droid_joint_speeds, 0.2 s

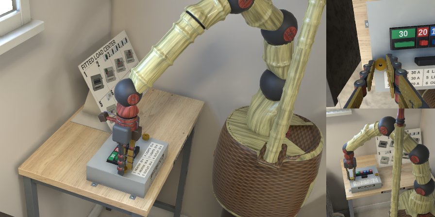R joints -51 16 32 88 0 43 -133, 390 453 95, 0 0 -100, 8 -100 0, 24. Torso joints 266. Camera -97 1357 975, 32 -78 -53, -90 -43 10

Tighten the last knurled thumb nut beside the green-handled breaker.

[0.00, 0.00, 0.00, -0.01, 0.00, 0.00, 1.70, 0.86, 0.000]
